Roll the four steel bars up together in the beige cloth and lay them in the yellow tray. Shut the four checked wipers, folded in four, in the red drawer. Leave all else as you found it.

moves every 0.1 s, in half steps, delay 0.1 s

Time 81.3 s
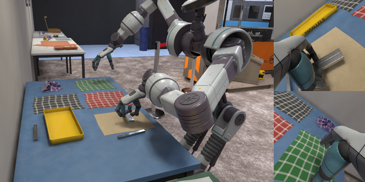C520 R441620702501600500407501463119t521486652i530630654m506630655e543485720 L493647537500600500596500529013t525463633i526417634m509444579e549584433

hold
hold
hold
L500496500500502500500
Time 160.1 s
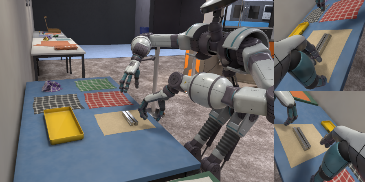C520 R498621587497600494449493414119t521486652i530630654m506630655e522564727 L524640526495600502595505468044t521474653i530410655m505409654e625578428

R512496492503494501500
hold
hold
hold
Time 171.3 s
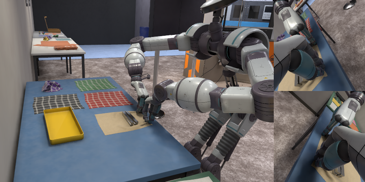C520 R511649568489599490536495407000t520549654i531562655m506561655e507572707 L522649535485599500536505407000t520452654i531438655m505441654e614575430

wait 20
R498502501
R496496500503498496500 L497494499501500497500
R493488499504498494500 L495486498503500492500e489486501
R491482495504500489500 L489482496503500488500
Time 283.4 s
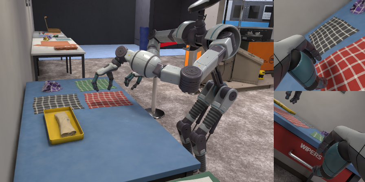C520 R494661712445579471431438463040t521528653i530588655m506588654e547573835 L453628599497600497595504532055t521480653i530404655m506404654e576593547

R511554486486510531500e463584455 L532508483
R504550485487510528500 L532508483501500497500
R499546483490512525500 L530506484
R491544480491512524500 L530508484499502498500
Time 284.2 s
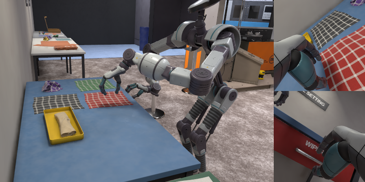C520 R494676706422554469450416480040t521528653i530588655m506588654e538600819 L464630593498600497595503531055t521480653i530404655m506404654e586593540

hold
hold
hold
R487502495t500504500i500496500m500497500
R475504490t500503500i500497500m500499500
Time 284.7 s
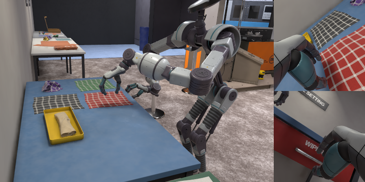C520 R493676706422554470449416480040t521528653i530588655m506588654e538600818 L464630594499600497595502531055t521480653i530404655m506404654e586593540

R470504488t501513497i500491498m500496499e485502487
R470504488t500502500i500498500m500498500e484500485
R470502488t500505499i500496499
R475504490t501511497i500492498m500496499
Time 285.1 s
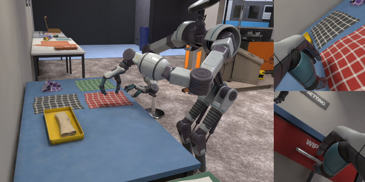C520 R487677703422554470450416480027t522535652i530582654m506585654e535601815 L464630594499600497595502531055t521480653i530404655m506404654e586593540

R480506492t500498500i500501500m500501500
R483504492t499494501i500505501m500500501
R486504493m500501501
R487504495t500496501
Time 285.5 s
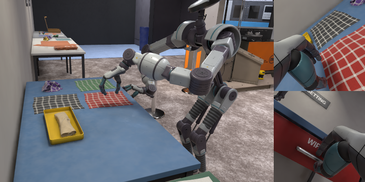C520 R483678701422554470449416480028t521535652i530582654m506584654e534602814 L464630594499600497595502531055t521480653i530404655m506404654e586593540

hold
hold
hold
hold
hold
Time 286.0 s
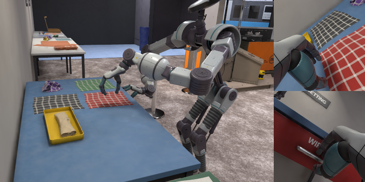C520 R481679701422554470449416480031t522532653i530584654m506584655e534602814 L464630594499600497595502531055t521480653i530404655m506404654e586593540

R501502502
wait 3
Rt500503500i500498500m500496500
R497500499t500505500i500496500m500495500
Rm500495500
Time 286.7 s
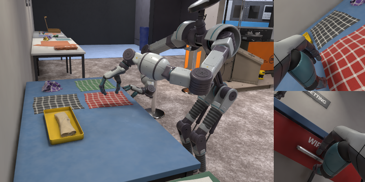C520 R482679701422554470449416480028t522534653i530583654m506582655e534602814 L464630594499600497595502531055t521480653i530404655m506404654e586593540

Rt500504500i500496500m500495500
Rt500503500i500496500m500495500
Rt500503500i500496500m500495500
Rt500503500i500496500m500495500
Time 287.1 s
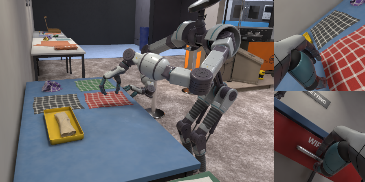C520 R481679701422554470449416480017t522539653i530578654m506575655e534602813 L464630594499600497595502531055t521480653i530404655m506404654e586593540

Rt500503500i500496500m500495500
Rt499503500i500496500m500495500
Rt499504500i500496500m500495500
Ri500496500m500500499
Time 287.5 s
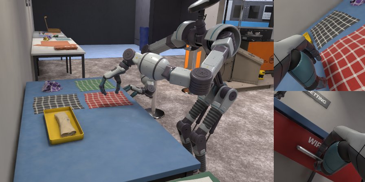C520 R481679701422554470449416480008t521542653i530572654m506570655e534602813 L464630594499600497595502531055t521480653i530404655m506404654e586593540

Rt500499500i500496500m500500499
Ri500495500
Rt501506498i500497499m500497499
Rt502519494i500490495m500493497
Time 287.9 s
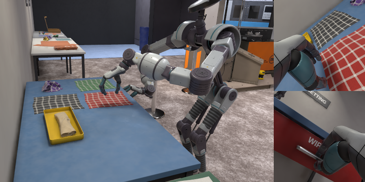C520 R481679701422554470449416480007t521542653i530569655m506570655e534602813 L464630594499600497595502531055t521480653i530404655m506404654e586593540

Rt503529489i499484492m501490495
Rt503530488i499482492m501489495
hold
hold
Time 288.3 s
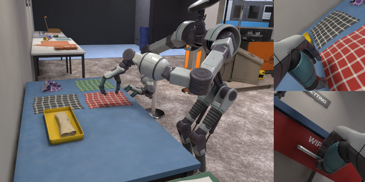C520 R481680701422554470449416480000t521547652i529567653m506568654e534603813 L464630594499600497595502531055t521480653i530404655m506404654e586593540

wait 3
R508494503
R511494504
R513494505
R516494506
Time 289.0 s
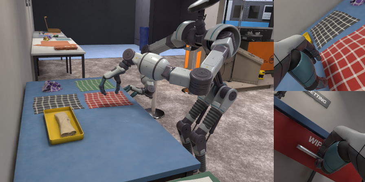C520 R481680701422554470449416480001t522547652i529568654m506568654e534603813 L464631593499600497595502531055t521480653i530404655m506404654e586593540

R519494507
R521494508
R521494508
R519494507
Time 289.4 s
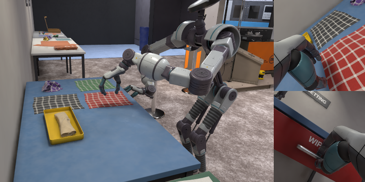C520 R483680702422554470449416480001t522547652i529568654m506568654e535603814 L464631594499600497595502531055t521480653i530404655m506404654e586593540

hold
hold
hold
R520494508e500494504
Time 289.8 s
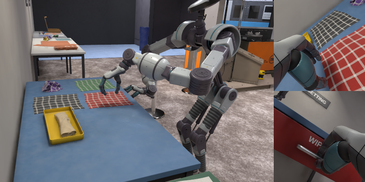C520 R484680702422555470449416480000t522547652i529567654m506568654e535603815 L464630594499600497595502531055t521480653i530404655m506404654e586593540

R535494514
R544496514
R543496515
R540496514
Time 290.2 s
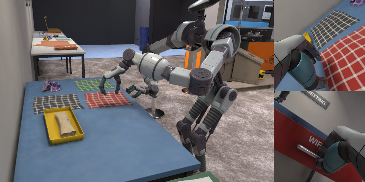C520 R492680705422554470449416480000t521547652i529567653m506567654e537602817 L464630594499600497595502531055t521480653i530404655m506404654e586593540

R540496514
R540496514
R542496513e508496507
R542496513
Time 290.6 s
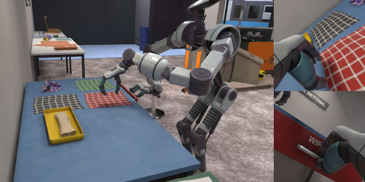C520 R500680708422554470449416480000t521547652i529566653m506567654e540602819 L464630594499600497595502531055t521480653i530404655m506404654e586593540

R542496513
R542498513
R539496512
R539496512
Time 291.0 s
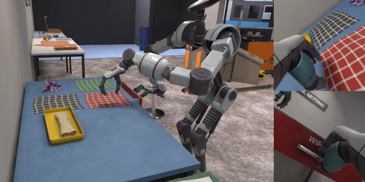C520 R508680711422554470449416480000t521548652i529566653m506566653e543602821 L464630594499600497595502531055t521480653i530404655m506404654e586593540

R542496513
R542496513e507500506
R542496513
R539496512
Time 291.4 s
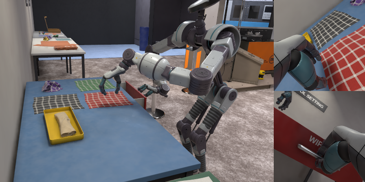C520 R517680715422554470449416480000t521549651i529565653m506565653e545603822 L464630594499600497595502531055t521480653i530404655m506404654e586593540

R541496512
R541496512
R539496512t503526490m500492496
R526496508
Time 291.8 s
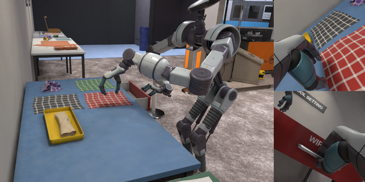C520 R524680717422554470449416480000t521549651i529565653m506564653e547603824 L464630594499600497595502531055t521480653i530404655m506404654e586593540

hold
R504496498
hold
R504494500
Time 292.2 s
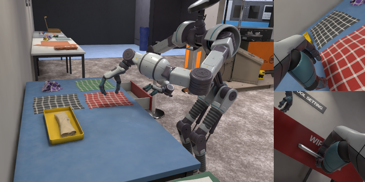C520 R525680718422554470449416480000t520550652i529564652m505563652e548604824 L464630594499600497595502531055t521480653i530404655m506404654e586593540

R512496503
R523496507t503526489i500485494
R520496506
hold
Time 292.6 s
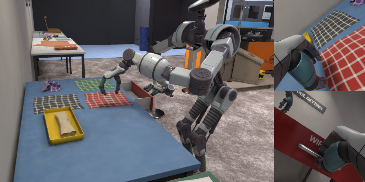C520 R528680719422554470449416480000t520550652i528564653m505563652e549604824 L464630594499600497595502531055t521480653i530404655m506404654e586593540

hold
hold
R513496505e497498499
R523496507
R520496506
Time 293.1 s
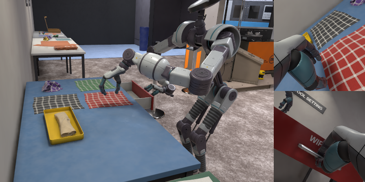C520 R529680719422554470449416480000t520550651i528564653m505562652e548604824 L464631594499600497595502531055t521480653i530404655m506404654e586593540

hold
hold
hold
R513496505
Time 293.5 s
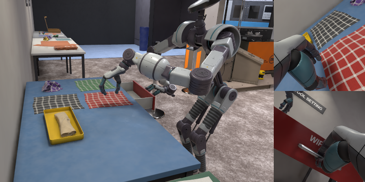C520 R531680720422554470449416480000t520550651i528564653m505562652e549604824 L464630594499600497595502531055t521480653i530404655m506404654e586593540

R523496507
R520496506
Rt504526489i501484493m501495498
hold
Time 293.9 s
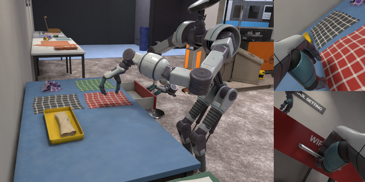C520 R533680721422554470449416480000t520551651i529564653m506562652e550604825 L464630594499600497595502531055t521480653i530404655m506404654e586593540

hold
R512496503t504526489i498486494
R523496507
R520494506
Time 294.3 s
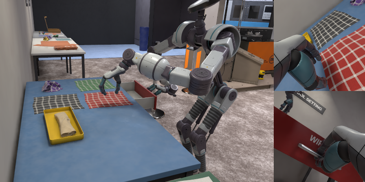C520 R535680722422554470449416481000t520551651i530564653m506562652e550605825 L464631594499600497595502531055t521480653i530404655m506404654e586593540

Ri499484493
hold
hold
R513496505
R524496509t505527488
